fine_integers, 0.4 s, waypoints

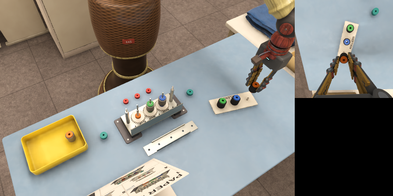R 607 467 116, 1 1 -100, -92 -40 -1, 30. Base. Camera 1100 -4 817, -56 6 -82, 12 99 0
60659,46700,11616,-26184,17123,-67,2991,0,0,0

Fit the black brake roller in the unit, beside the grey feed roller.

61306,40403,18328,-26301,17201,-14,2226,-4,-2,0
